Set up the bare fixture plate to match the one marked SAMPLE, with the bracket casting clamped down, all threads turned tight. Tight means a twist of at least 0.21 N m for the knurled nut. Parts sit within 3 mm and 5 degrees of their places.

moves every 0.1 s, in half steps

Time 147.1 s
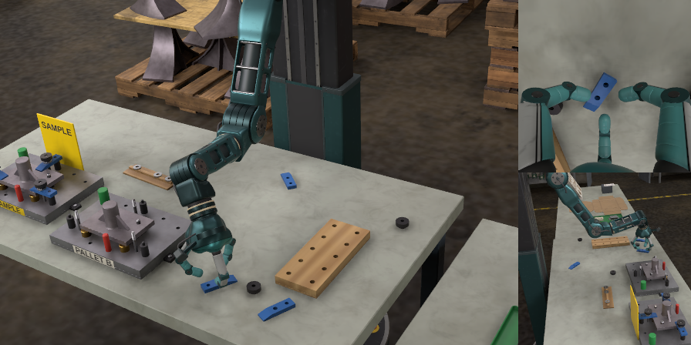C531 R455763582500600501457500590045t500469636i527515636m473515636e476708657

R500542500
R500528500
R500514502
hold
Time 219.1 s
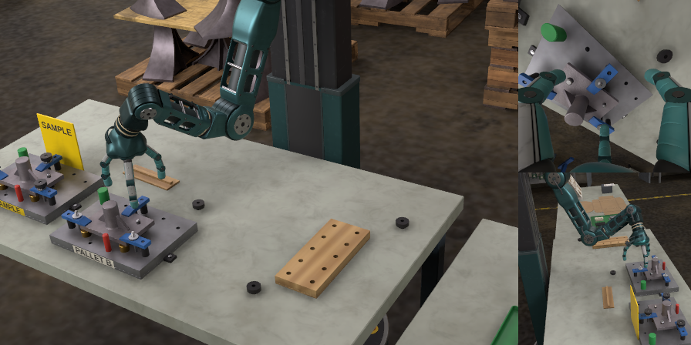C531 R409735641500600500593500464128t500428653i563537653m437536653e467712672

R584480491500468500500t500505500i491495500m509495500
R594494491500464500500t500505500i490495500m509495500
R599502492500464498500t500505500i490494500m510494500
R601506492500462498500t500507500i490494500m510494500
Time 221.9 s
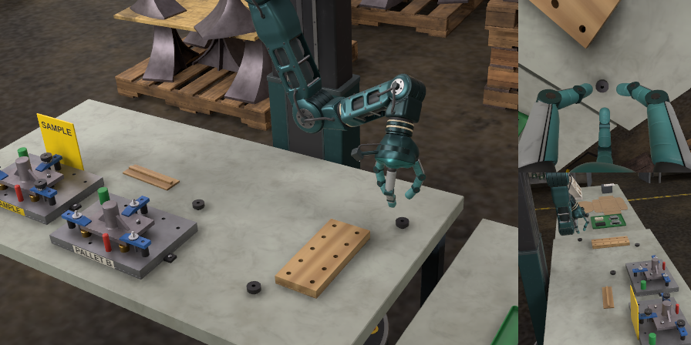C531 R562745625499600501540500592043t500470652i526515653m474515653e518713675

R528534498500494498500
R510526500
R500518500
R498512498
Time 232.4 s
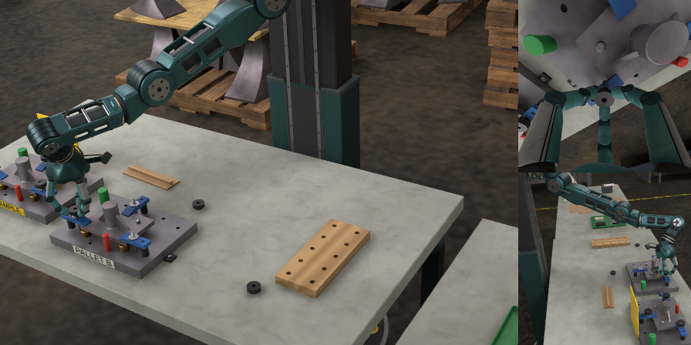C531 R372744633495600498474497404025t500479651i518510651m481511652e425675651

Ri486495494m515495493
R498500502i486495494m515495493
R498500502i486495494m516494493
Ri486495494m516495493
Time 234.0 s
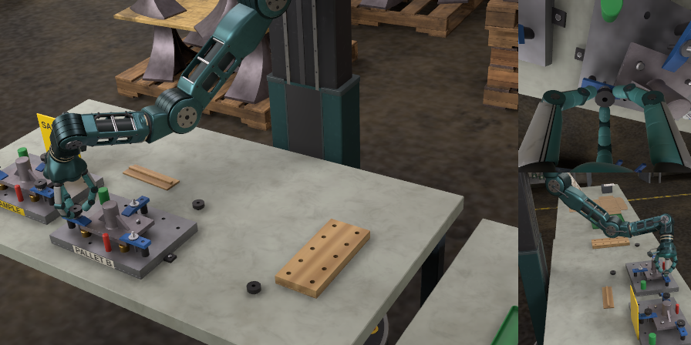C531 R372744633501600500576499435030t500477651i520512651m479512651e439698658

R500500502500378500500
R500500502498386500500
R500500500498406502500
R500500500498430502500t500501499
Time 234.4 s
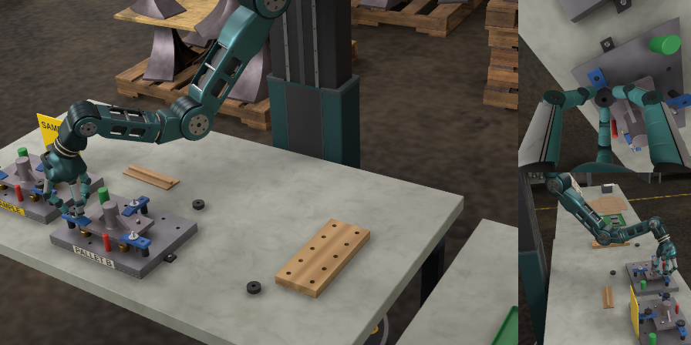C531 R371744633500600500600500508030t500477651i519511651m479512651e444707665

R500500500500462500500i500500501
hold
hold
hold
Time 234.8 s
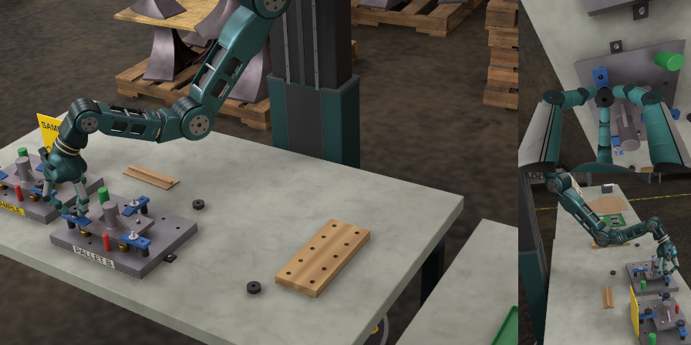C531 R371744633500600500597500525030t500477650i520511652m479512651e444707667

Ri500500499
hold
R502502502
Rt500501500
hold
R502500500
hold
Rt500497502i500500502m501499501
R502500500500502500500i499499502m502499501
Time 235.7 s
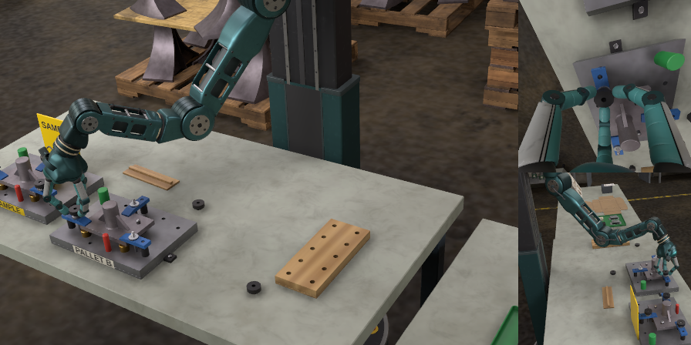C531 R372744633500600500597500525031t500476651i520512651m479512652e444707667

R500500500500510500500t500497501i498499501m503499501
R500500500500528500500i496498500m504498500
R500500500500552500500t500501500i498499500m501500500
R500500500500584500500t500507498i493496497m507496497
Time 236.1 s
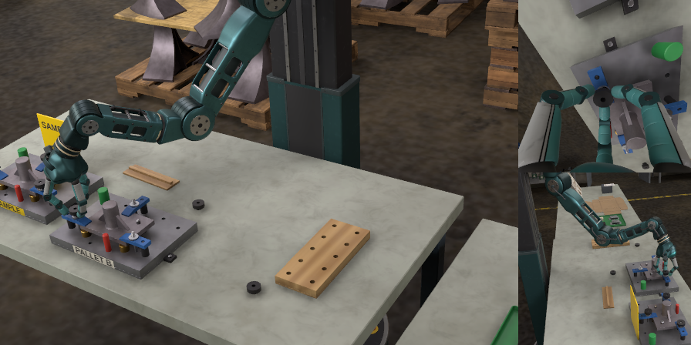C531 R372744633501600500600499506030t500474652i518510653m480511653e444707665

R498498498500608500500t500511496i488493493m513493493
R498498498502620502500t500514495i484491491m517490491
R496498499502622502500i486492492
R496498501502622502500t500512495
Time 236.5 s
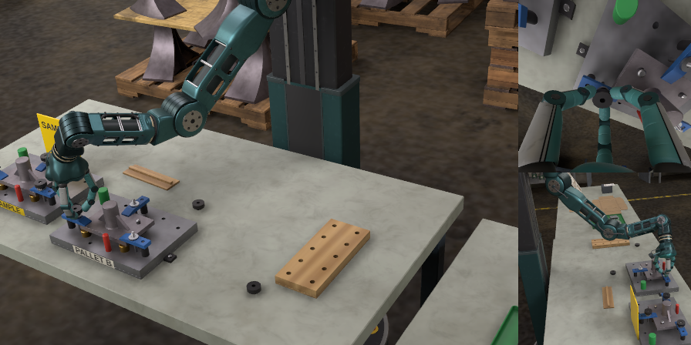C531 R372745633501600500574499432026t500477652i516509651m481511652e439698657

R496498501500620502500
R497496503500610502500
R495496505498598502500
R497496507497588503500
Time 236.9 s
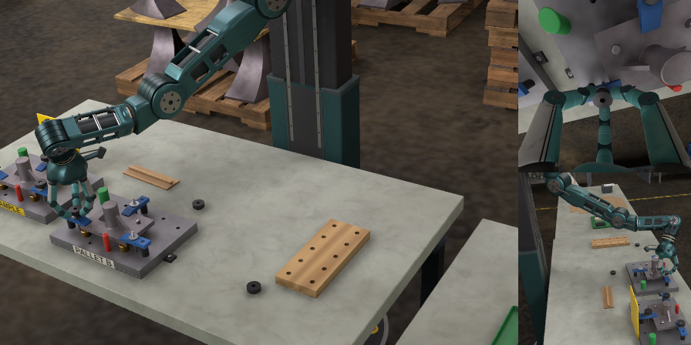C531 R372745632498600500505500400026t500477652i516509651m481511652e429682651

R499496506493578506500
R500496508495554505500
R500496508497526503500
hold
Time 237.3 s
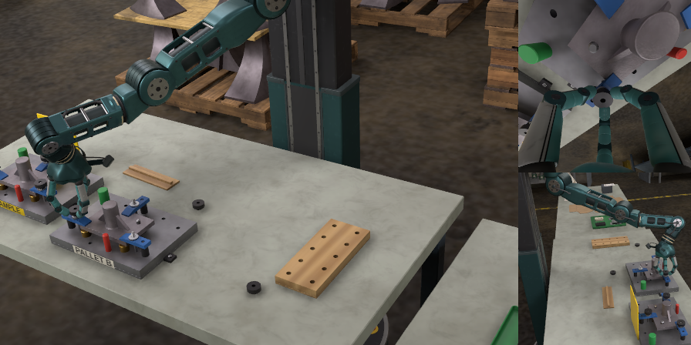C531 R372745632494600498467496406026t500477652i516509651m481511652e425675651

hold
Ri486493493
R497496507500498498500t500505498i493497497m508496496
R497496507500494498500t500499500i500500501m500500501
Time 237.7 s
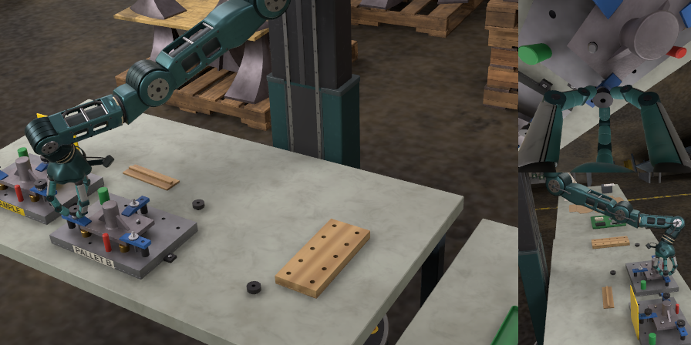C531 R372745632495600498467496406026t500477652i516510652m481511652e425674652

R497498507503476495500i501500500m499501500
R497498507505456495500t500498500i501500499m499501500
R498500502505432495500t500498500i500500498m499501499
R500502500503416495500t500499500
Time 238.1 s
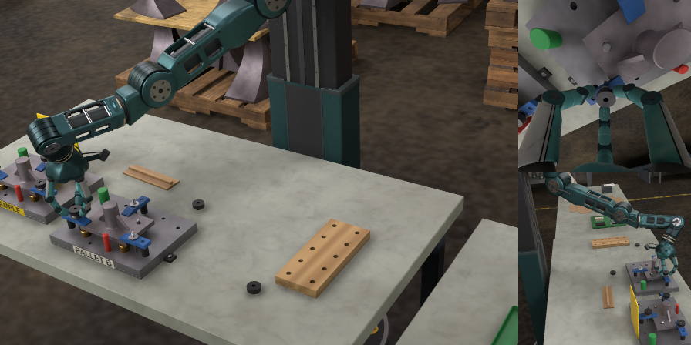C531 R372744634498600499495499400032t500475652i520512652m479512653e427678651

R500500498503402495500
R500500500502390498500t500501500i498499499
R502500502500382500500
R503500503500380500500
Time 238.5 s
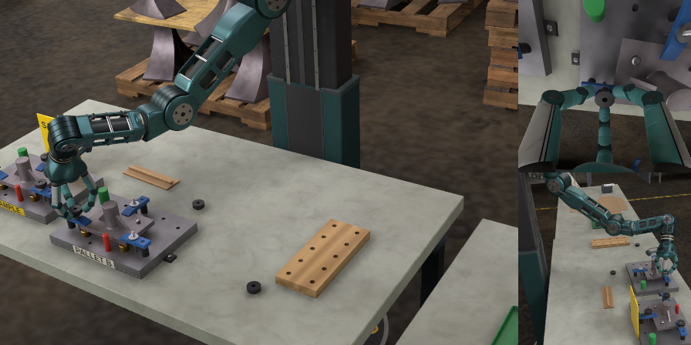C531 R372744633501600500565499424032t500475652i520511651m478513652e437696656

R500500502500380500500i498499500
R500500500500378500500i499500500
R500500500498388502500
R500500500498408502500
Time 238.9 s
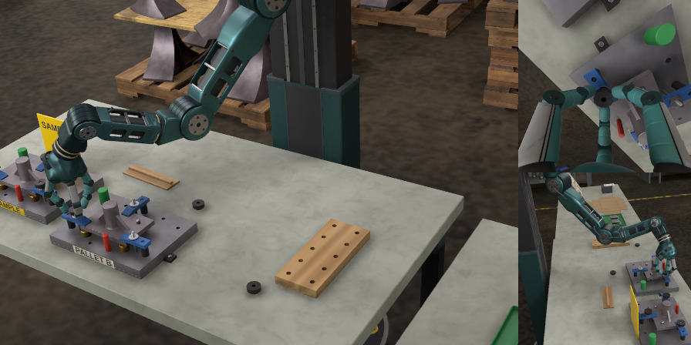C531 R372744633500600501600500497031t500475652i519511651m478513652e444706664

R498500502498438500500
R498500500500470500500
hold
hold
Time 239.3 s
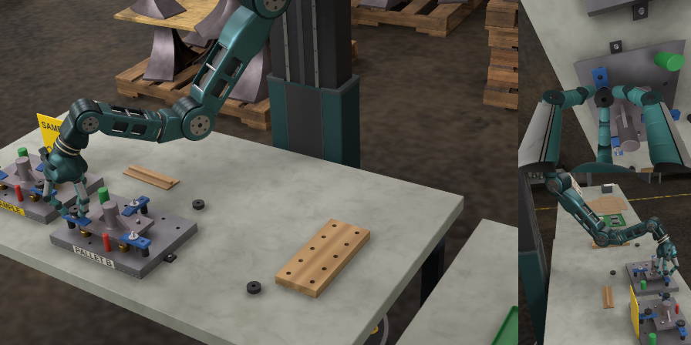C531 R371744633500600501597500525031t500475652i519511651m478513652e444707667

hold
R502500502500502498500t500504501i502501501m504498500
R502500500500508498500
R500500500500524500500t500499500m504498500
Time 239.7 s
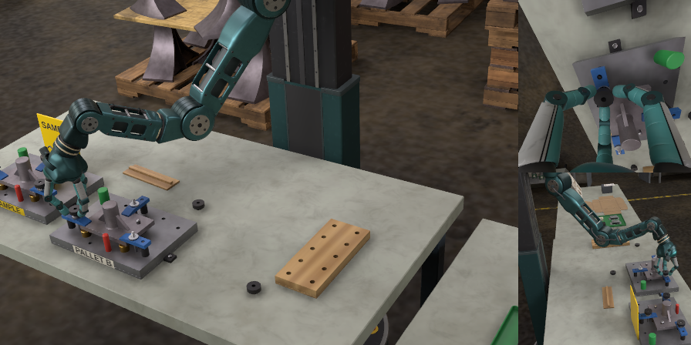C531 R372744633500600500598500521030t500477653i520512652m480512653e444707667

R500502500500546500500t500503498i497498499m503498498
R500502502500578500500t500508496i491495496m509495495
R500500500500606500500t500511496i488493495m511493494
R500498500502620500500t500511496i489494495m512493494
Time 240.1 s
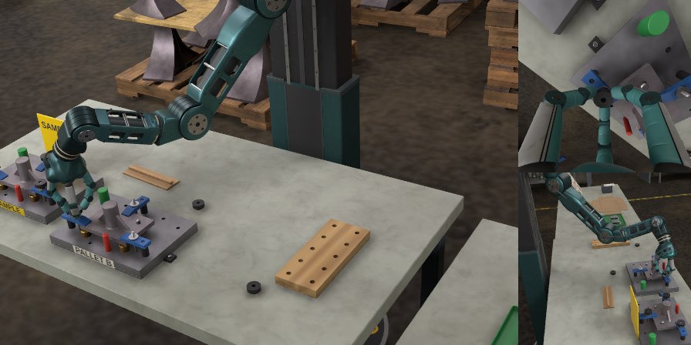C531 R372745633501600499593499463026t500478652i517510651m481511652e443704662

R500498500502622500500t500512495i489493494m514492493
R498498500502620502500t500513495i488493494m515491493
R498498500502618502500
R498498502500608502500
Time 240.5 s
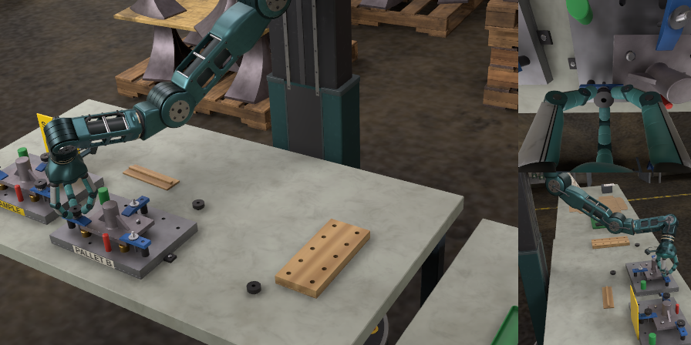C531 R372745633500600500534500406025t500478652i517510651m481511652e434691654

R498498502498598502500
R501498504497588505500
R501498504493578506500i487492493m515491492
R501498504493562506500
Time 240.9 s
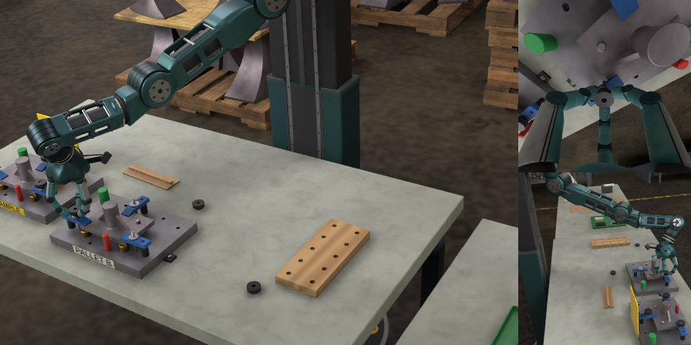C531 R372745633496600498476497403025t500479652i517510651m481511652e426676651

R501498504495534503500
hold
hold
R499498504500498500500t500509496i488493494m513492493
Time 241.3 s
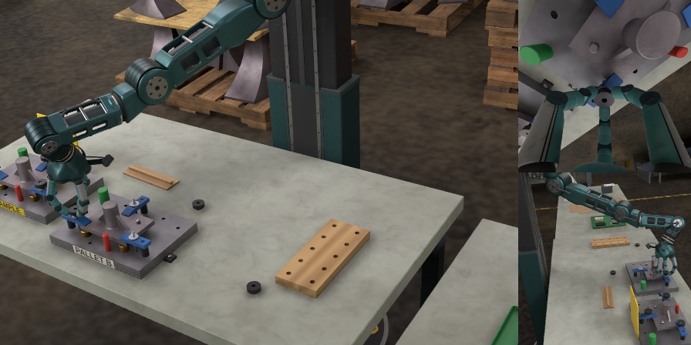C531 R372744633495600498467496406025t500479652i518510651m481511652e425674652

R499498504500494500500t500504499i495497498m506496498
R498498502502476498500t500499500i500500501m499500500
R498498502503454493500t500499500i501500500
R498500500503430493500t500498500i501501500m499501500
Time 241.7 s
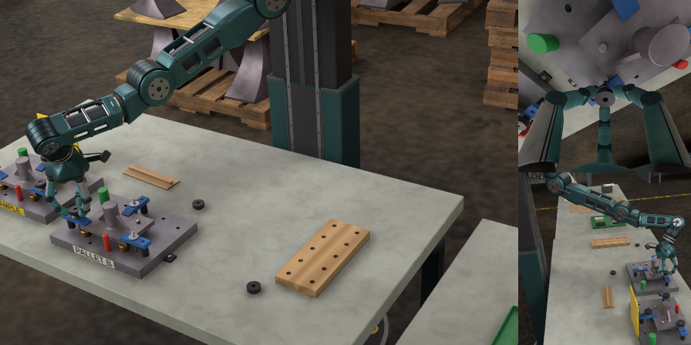C531 R372744634498600499487499401030t500478652i520512653m479512653e425675651

R500502500503414495500t500497500i501500499m499501500
R500502498503402497500
R500502498502392500500i500500499m499501499
R502502500500382500500
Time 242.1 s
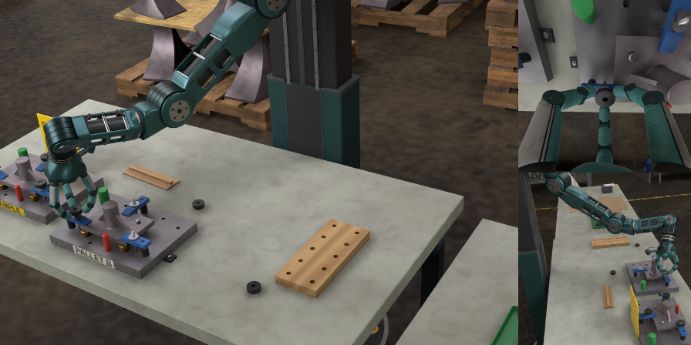C531 R372744633501600500555500417033t500475652i521512652m478513652e434691654

R502502502500378500500
R500500502498378500500i501500500
R500500502498378500500t500499500i502501501
R500500502498390502500
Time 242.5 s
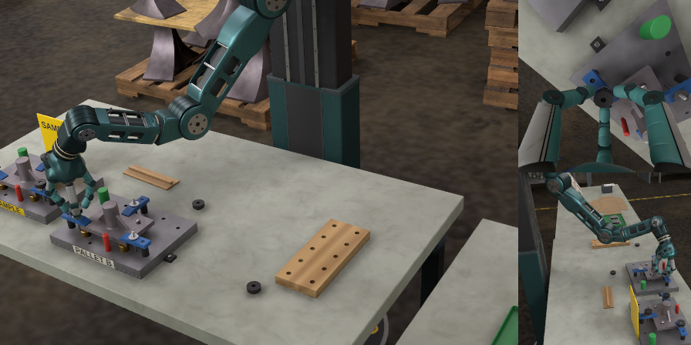C531 R372744633501600500599499488034t500475652i522512652m477513652e443704663

R500500500500410502500
R500500500500438500500t500499500
R500500500500468500500
hold
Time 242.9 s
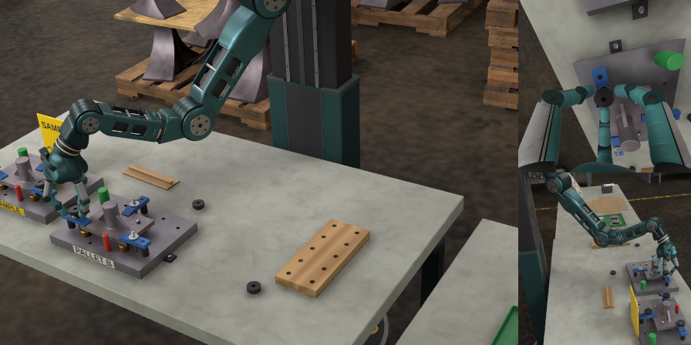C531 R372744633500600501597500525035t500474652i522513652m477513652e444708667

hold
R500500500
Rt500504500i496498500m503498500
R500500500500504500500m508496500
R500500500500514500500t500504500m503498500
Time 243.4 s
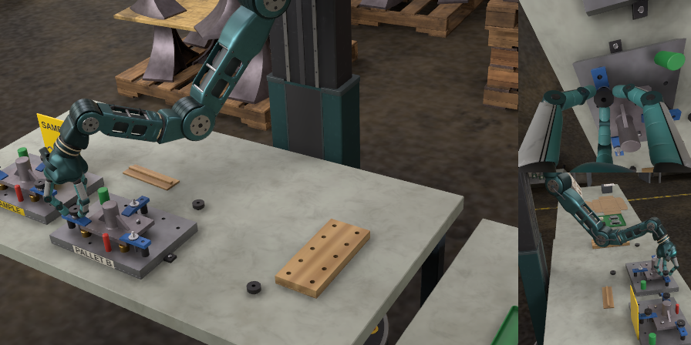C531 R372744633500600500597500523029t500476652i519511652m480511652e444708667

R500500500500532500500i496498500m499500500
R500500502500560500500t500499500i496498500
R500500502500590500500t500502499i498499499m504498499
R500500498500612500500t500507497i494496496m511494496
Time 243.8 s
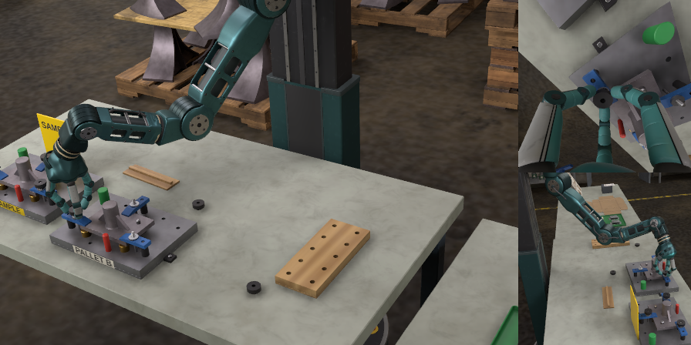C531 R372744634500600500597500475029t500476652i517510652m479512653e443706664

R499498496500620500500t500512495i488493493m516491493
R498498498502622500500t500513495i485491492m518490491
R498498500502622500500
R498498500500616502500
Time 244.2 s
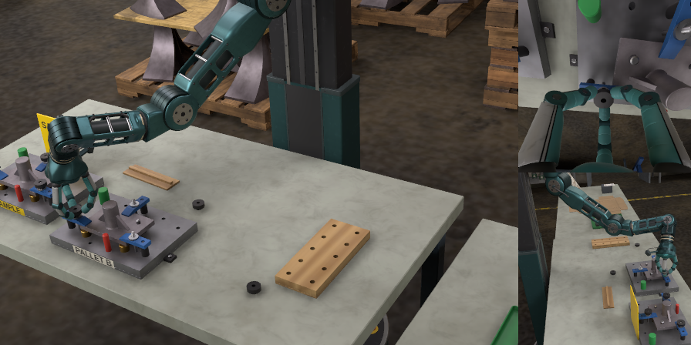C531 R372745633500600500544500410025t500478652i517510651m481511652e436693655

R498498502500604502500
R498498502498594502500
R499498504497584505500
R499498504494574508500
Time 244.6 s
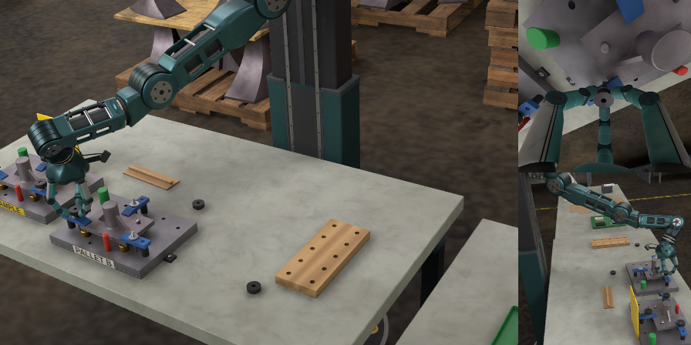C531 R372745633497600499488499401025t500478652i517510651m481511652e426677651

R499498504493550506500
hold
R499498504498506500500
hold
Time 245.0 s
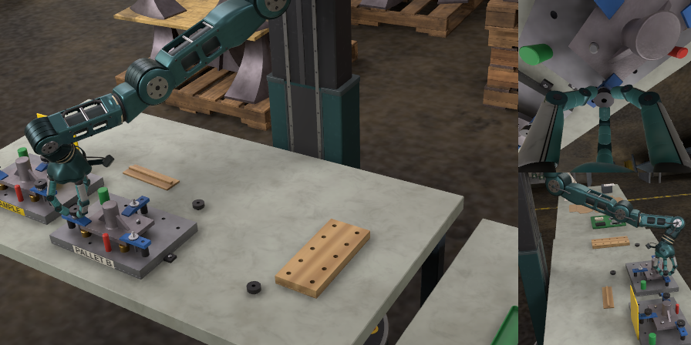C531 R372745633494600498466496406025t500479652i517510652m481511652e425674652

R499498504
hold
Rt500510496i487492493m516492492
R499498504500498500500t500504498i494496497m508496497
R499498504500496498500t500499500i500500501m499500500
R499498504501482496500i501500500
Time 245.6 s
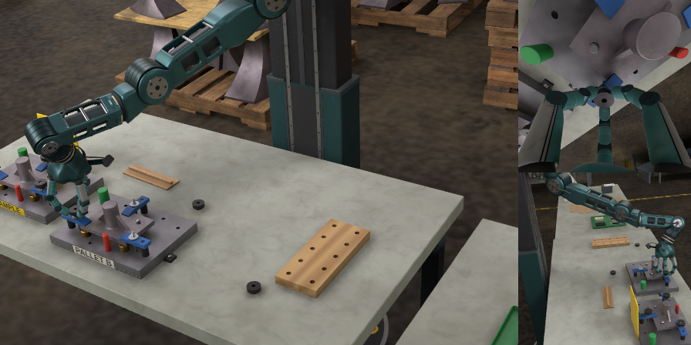C531 R372744633495600499467497406027t500478652i518510652m480512653e425673651

R497500503503462495500t500498500i501501500m499501500
R498502500503436495500t500497500i500500499m499501500
R500502498503418495500i500500499m498501500
R500502498503406495500i499499498
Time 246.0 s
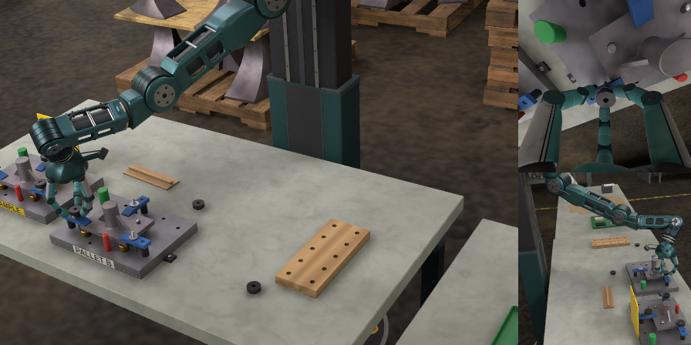C531 R372744634499600499506500400032t500475652i521512652m478513653e429682652

R500500498502394498500
R502500500500384500500
R502500502500380500500i499500500
R502500502500378500500i501501500
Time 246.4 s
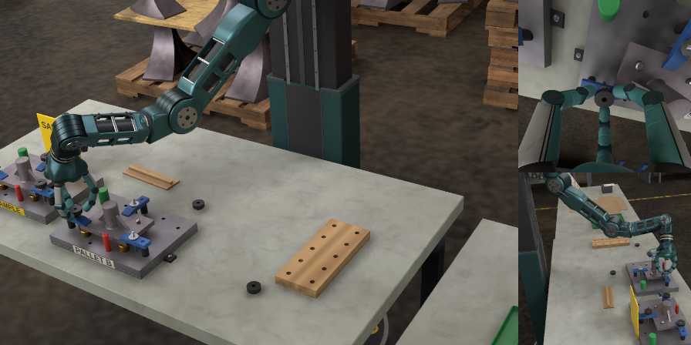C531 R372744633501600500575499434033t500475652i520512651m477513653e439698657

R500500502500380500500i502501501
R500502502500384500500t500499501
R498500502498402502500i502501501
R498500502498428502500
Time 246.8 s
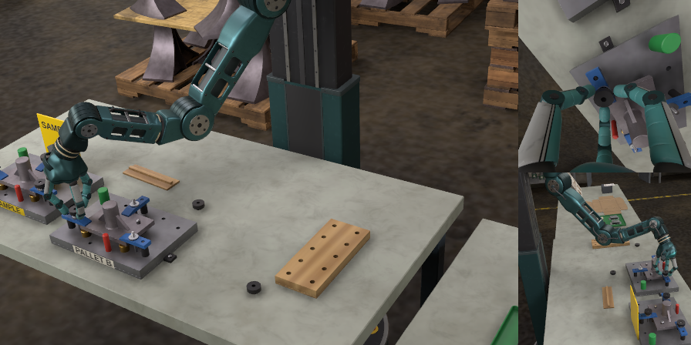C531 R372744633500600501600500508035t500474653i522513652m477513653e444707665

R500500500498460500500
R500500500
hold
hold
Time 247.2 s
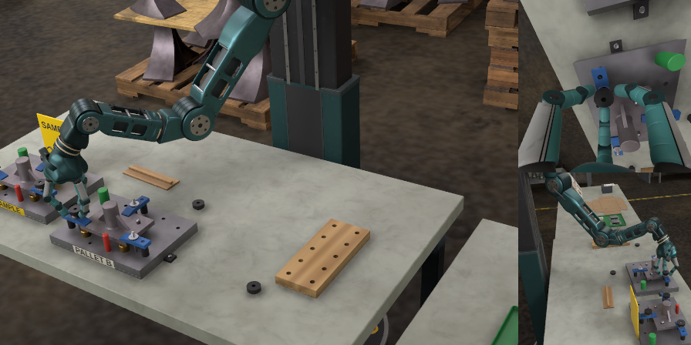C531 R372744633500600500597500525036t500474653i523513652m477513653e444708667

R500500500500502500500t500504500i497499500m504498500
R500500500500508500500t500506500i496498500m505497500
R500500500500524500500
R502500500502548500500t500501499i496498500m501499499
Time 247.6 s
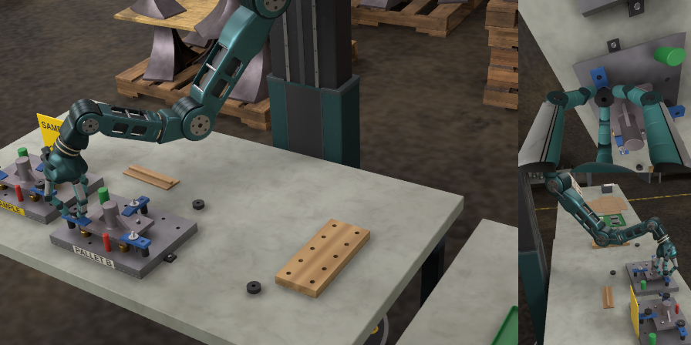C531 R372744633500600500599500514029t500477653i519511652m480512653e444707667

R502502502502580500500t500500499i496498500
R502502502500604500500t500502499i499500500m502499499
R500500500500618500500t500509497i495497497m508495497
R498498498500622500500t500514495i490494494m515491494
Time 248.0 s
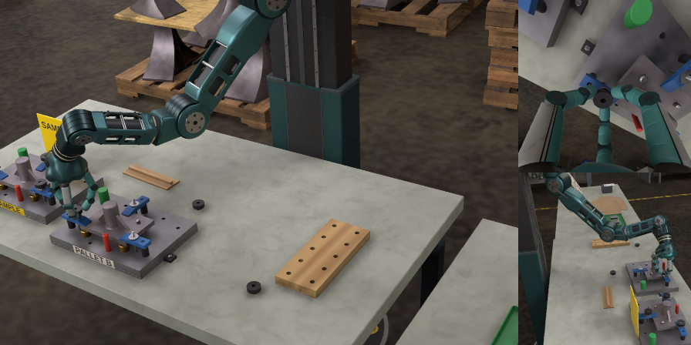C531 R372745633501600500583499444027t500477653i517510652m480512653e441702660

R498498498502622500500t500516494i485491492m519488491
R498498498502618502500m519488490
R498498500500608502500i486492493
R498498500498598502500m518489491
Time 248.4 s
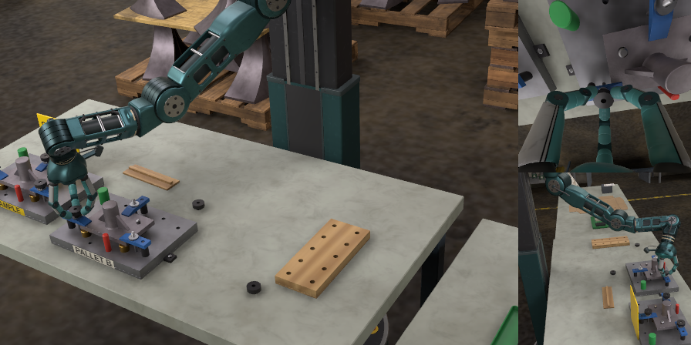C531 R372745633499600500517500401026t500479653i517510652m480511653e432687653

R497498503497588503500m518489491
R499498504493578506500
R499498504494562508500
R497498505495534505500
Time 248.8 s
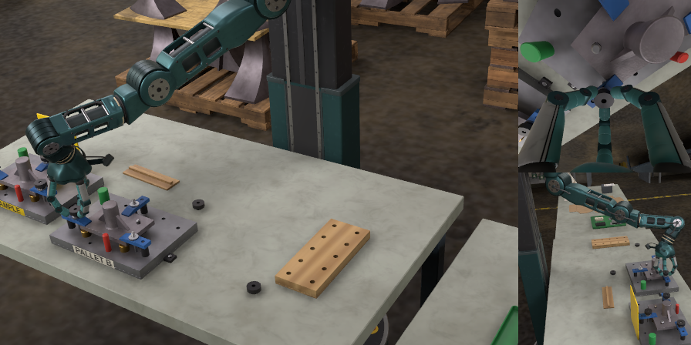C531 R372745633495600499468497405026t500479653i517510652m480512653e425675651

R497498505498512500500m518488490
hold
hold
Ri486493493m519488490
Rt500508497i491496496m511492495
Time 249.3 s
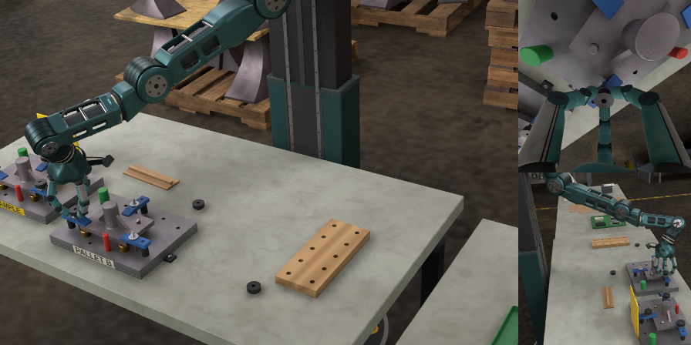C531 R372745633495600499466497406026t500479653i517510652m480512653e424673651

R497498505498498500500t500501499i498499499m502499499
R497498505498488500500t500499500i501500500m499500500
R497498503502468498500t500498500i501501500m499501500
R498500500503446493500t500498500i501500500m499501500
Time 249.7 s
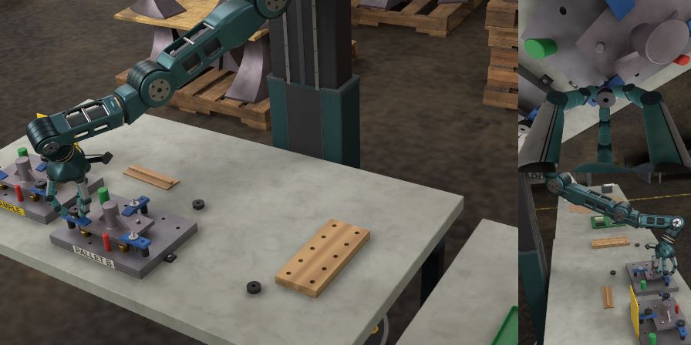C531 R372744634496600499480498402031t500477653i520512653m478513654e425676652

R498502498505426493500t500497500i500500499m498501499
R500502498503412495500t500496500i501501499m497501500
R500500498502400498500t500497500m498501500
R500500500500388500500i501501499
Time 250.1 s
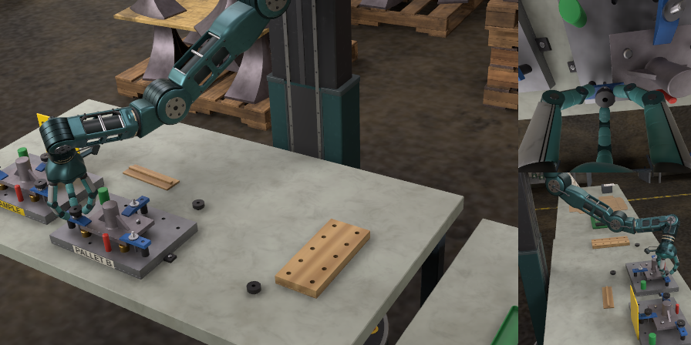C531 R372744633500600500534499406035t500474653i521512652m476514653e432688653

R502500502500382500500i501501500
R502502502500378500500m501500500
R500500502500378500500i501501501m501500499
R500500502500380502500
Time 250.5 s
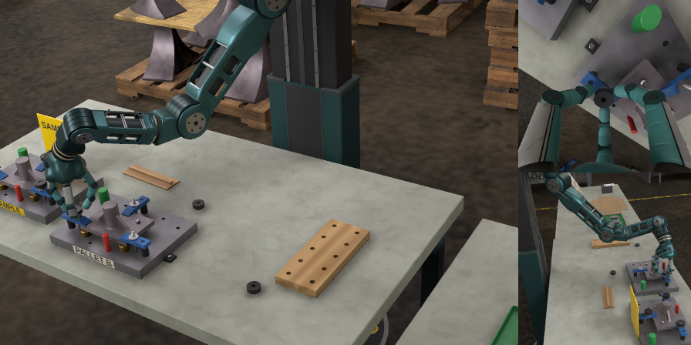C531 R372744633501600501596499474036t500473653i522513652m477513653e442703661

R500500502498396502500
R500500500498416500500
R498500500500448500500
R498500500500478500500
